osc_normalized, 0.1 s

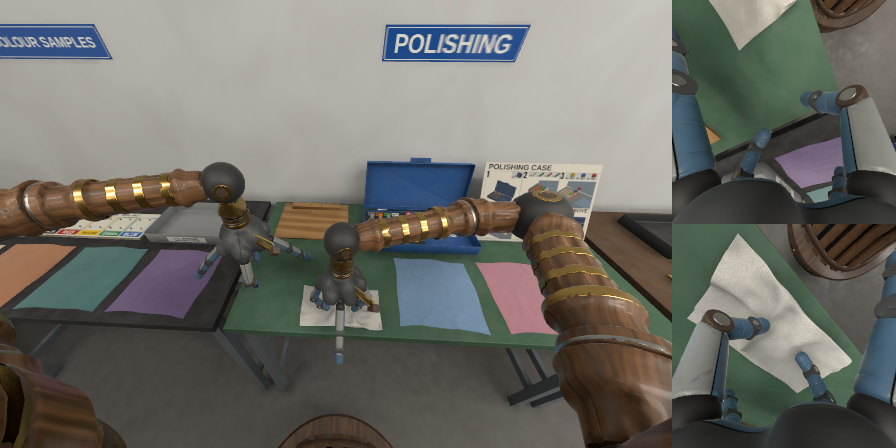R 457 4 868, 0 0 -100, 0 100 0, 61, tips 0 -40 177, 144 0 159, 0 40 177, -144 0 160. L 503 246 978, 0 0 -100, -97 -25 0, 70, tips 0 45 179, 146 0 158, 0 -44 179, -146 0 158. Base. Camera 120 5 1496, 75 3 -66, 4 -100 0

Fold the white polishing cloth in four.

[0.000, 0.000, 0.000, 0.000, 0.000, 0.000, 0.45, 0.000, 0.000, 0.000, -0.012, 0.000, 0.008, 0.000, 0.010, 0.002, 0.013, 0.000, 0.013, 0.000, 0.000, 0.000, 0.000, 0.000, 0.000, 0.29, 0.000, 0.000, 0.000, 0.000, 0.000, 0.000, 0.000, 0.000, 0.000, 0.000, 0.000, 0.000, 0.000, 0.000, 0.000]
